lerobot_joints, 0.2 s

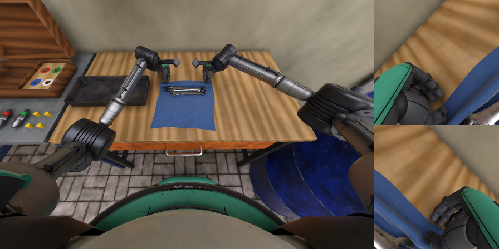R joints 69 28 -74 72 43 -55 40, 648 -105 814, 0 0 -100, 99 17 0, 16, tips 16 33 123, 21 64 125, 4 64 125, -12 65 122, -27 67 109. L joints 47 11 -29 71 18 -67 15, 649 111 814, -1 -1 -100, -99 16 1, 16, tips 15 -32 124, 21 -62 125, 4 -64 125, -12 -65 122, -27 -66 109. Torso joints 250. Base. Head 0 54. Camera 119 0 1284, 48 0 -88, 0 -100 0
{"right_j1.pos": 69.3, "right_j2.pos": 27.9, "right_j3.pos": -74.0, "right_j4.pos": 72.0, "right_j5.pos": 43.3, "right_j6.pos": -54.6, "right_j7.pos": 40.3, "right_grip.pos": 17, "right_thumb_x.pos": 15.7, "right_thumb_y.pos": 32.8, "right_thumb_z.pos": 123.4, "right_index_x.pos": 21.0, "right_index_y.pos": 63.9, "right_index_z.pos": 124.9, "right_middle_x.pos": 4.3, "right_middle_y.pos": 64.0, "right_middle_z.pos": 125.1, "right_ring_x.pos": -12.4, "right_ring_y.pos": 65.2, "right_ring_z.pos": 121.9, "right_little_x.pos": -27.3, "right_little_y.pos": 66.8, "right_little_z.pos": 109.2, "left_j1.pos": 46.6, "left_j2.pos": 11.0, "left_j3.pos": -29.2, "left_j4.pos": 71.4, "left_j5.pos": 18.1, "left_j6.pos": -67.4, "left_j7.pos": 15.3, "left_grip.pos": 17, "left_thumb_x.pos": 15.2, "left_thumb_y.pos": -31.9, "left_thumb_z.pos": 123.8, "left_index_x.pos": 20.6, "left_index_y.pos": -61.8, "left_index_z.pos": 125.0, "left_middle_x.pos": 4.3, "left_middle_y.pos": -64.1, "left_middle_z.pos": 125.0, "left_ring_x.pos": -12.5, "left_ring_y.pos": -64.7, "left_ring_z.pos": 121.7, "left_little_x.pos": -27.2, "left_little_y.pos": -66.5, "left_little_z.pos": 109.5, "t1.pos": 249.9, "forward.pos": 0.0, "left.pos": 0.0, "turn_left.pos": 0.0, "pan.pos": 0.0, "tilt.pos": 54.5}

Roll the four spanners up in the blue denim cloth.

{"right_j1.pos": 69.4, "right_j2.pos": 28.0, "right_j3.pos": -74.0, "right_j4.pos": 71.9, "right_j5.pos": 43.5, "right_j6.pos": -54.9, "right_j7.pos": 40.0, "right_grip.pos": 25, "right_thumb_x.pos": 14.7, "right_thumb_y.pos": 24.8, "right_thumb_z.pos": 125.4, "right_index_x.pos": 21.0, "right_index_y.pos": 64.0, "right_index_z.pos": 125.7, "right_middle_x.pos": 4.3, "right_middle_y.pos": 64.1, "right_middle_z.pos": 125.1, "right_ring_x.pos": -12.4, "right_ring_y.pos": 65.3, "right_ring_z.pos": 121.9, "right_little_x.pos": -27.1, "right_little_y.pos": 67.1, "right_little_z.pos": 109.2, "left_j1.pos": 46.6, "left_j2.pos": 11.0, "left_j3.pos": -29.3, "left_j4.pos": 71.1, "left_j5.pos": 18.3, "left_j6.pos": -67.7, "left_j7.pos": 15.1, "left_grip.pos": 29, "left_thumb_x.pos": 14.4, "left_thumb_y.pos": -24.6, "left_thumb_z.pos": 125.2, "left_index_x.pos": 21.7, "left_index_y.pos": -68.2, "left_index_z.pos": 126.7, "left_middle_x.pos": 3.3, "left_middle_y.pos": -66.4, "left_middle_z.pos": 125.8, "left_ring_x.pos": -12.4, "left_ring_y.pos": -64.8, "left_ring_z.pos": 121.7, "left_little_x.pos": -27.1, "left_little_y.pos": -66.6, "left_little_z.pos": 109.4, "t1.pos": 249.3, "forward.pos": 0.1, "left.pos": -0.2, "turn_left.pos": 0.0, "pan.pos": 0.0, "tilt.pos": 54.4}
